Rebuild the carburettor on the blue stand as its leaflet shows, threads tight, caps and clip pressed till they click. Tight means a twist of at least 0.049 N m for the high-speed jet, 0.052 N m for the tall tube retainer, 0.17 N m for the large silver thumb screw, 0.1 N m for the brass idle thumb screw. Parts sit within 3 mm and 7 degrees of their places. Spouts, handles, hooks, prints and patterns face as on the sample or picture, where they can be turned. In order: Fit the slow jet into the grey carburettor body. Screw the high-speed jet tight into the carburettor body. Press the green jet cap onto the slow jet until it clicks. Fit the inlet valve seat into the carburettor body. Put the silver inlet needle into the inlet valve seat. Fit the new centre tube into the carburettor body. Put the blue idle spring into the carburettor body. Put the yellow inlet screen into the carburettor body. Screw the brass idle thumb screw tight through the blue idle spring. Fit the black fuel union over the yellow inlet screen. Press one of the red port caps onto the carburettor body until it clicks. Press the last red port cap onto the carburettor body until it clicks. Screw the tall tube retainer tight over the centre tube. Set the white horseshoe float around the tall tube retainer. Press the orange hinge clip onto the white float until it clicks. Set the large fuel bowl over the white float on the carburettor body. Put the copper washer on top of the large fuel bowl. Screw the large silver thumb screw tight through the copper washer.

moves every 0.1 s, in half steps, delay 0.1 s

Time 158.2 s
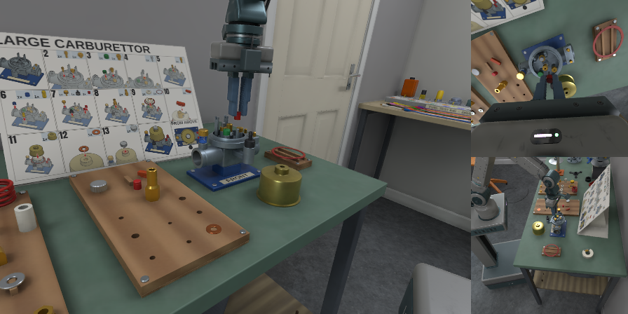C521 R503530385500600499590500544012e536434311

R523518563
R517526546
R510528527
R504526514
R501518504
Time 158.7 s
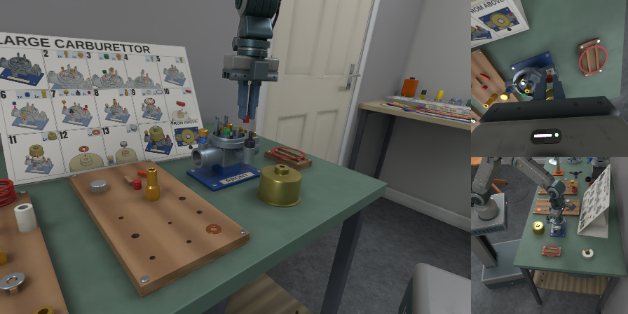C521 R508536398500600499590501544012e534441323

R500510502
R500504500
R500502500
hold
hold
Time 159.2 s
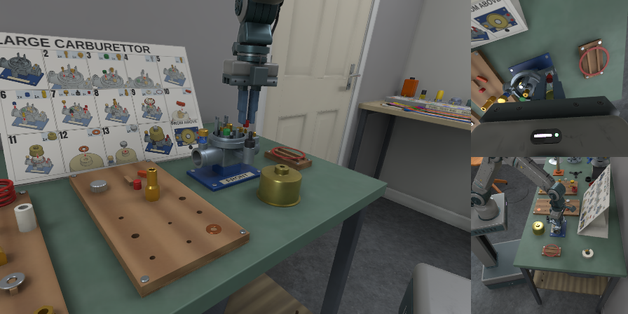C521 R508537398500600499590500544012e534441323

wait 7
R500502500
R500506500
R502510500
R502510500
R500510500
R500512500
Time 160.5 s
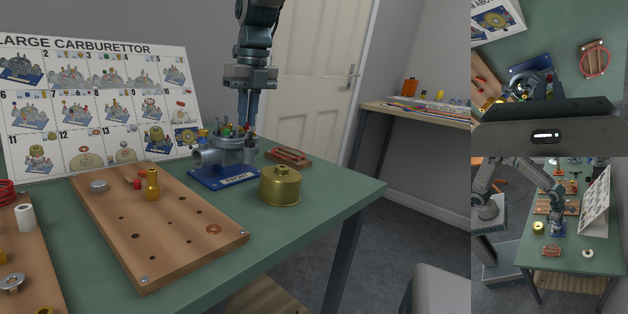C521 R508539398500600499590501544012e534442324

R500512500
R500512500
R500512500
R500516500
R500522500
